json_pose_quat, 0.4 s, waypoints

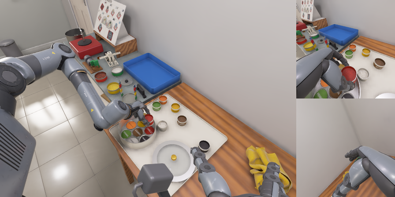R 562 -125 1261, 49 76 -43, 84 -54 -1, 96, tips 17 -13 122, 29 106 123, 6 107 125, -18 107 121. L 490 283 921, 49 -14 -86, -15 -99 8, 30, tips 16 -12 123, 26 -70 125, 6 -45 64, -14 -42 57. Base. Camera 411 -214 1543, 13 70 -70, 97 -23 -5
{"right": {"position": [0.562, -0.125, 1.261], "rotation": [0.259, -0.746, -0.401, -0.465], "gripper": 0.096, "thumb": [0.017, -0.013, 0.122], "index": [0.029, 0.106, 0.123], "middle": [0.006, 0.107, 0.125], "ring": [-0.018, 0.107, 0.121]}, "left": {"position": [0.490, 0.283, 0.921], "rotation": [0.056, 0.963, -0.063, 0.256], "gripper": 0.030, "thumb": [0.016, -0.012, 0.123], "index": [0.026, -0.070, 0.125], "middle": [0.006, -0.045, 0.064], "ring": [-0.014, -0.042, 0.057]}, "base": [0.000, 0.000, 0.000]}

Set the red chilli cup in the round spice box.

{"right": {"position": [0.563, -0.125, 1.261]}, "left": {"position": [0.490, 0.288, 0.898], "rotation": [0.055, 0.964, -0.055, 0.253], "gripper": 0.014, "thumb": [0.018, -0.026, 0.122], "index": [0.025, -0.057, 0.121], "ring": [-0.013, -0.042, 0.057]}}
